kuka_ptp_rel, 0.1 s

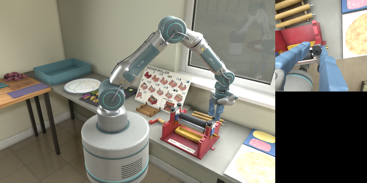R joints 113 38 98 0 45 166, -197 -528 189, 0 0 -100, -99 17 0, 34. Torso joints 253. Base. Camera -828 380 838, 77 -48 -43, -53 -85 0

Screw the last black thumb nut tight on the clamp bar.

PTP_REL {A1 0.05, A2 0.18, A3 -0.29, A4 0.00, A5 0.13, A6 -3.97}
GRIP(39.7)
